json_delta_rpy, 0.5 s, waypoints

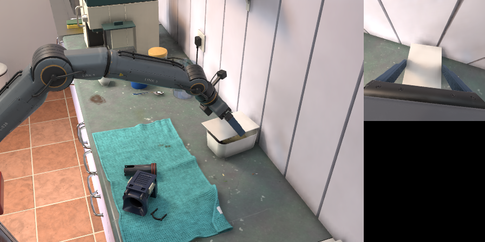R 939 5 105, 58 12 -81, 18 -98 -1, 120. Camera 373 -1048 943, 28 77 -58, 94 -33 1

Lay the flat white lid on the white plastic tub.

{"arm": {"position": {"x": 2.6, "y": -5.8, "z": -5.2}, "rotation": {"roll": -0.1, "pitch": -0.1, "yaw": -1.3}, "grip": 0.86}}
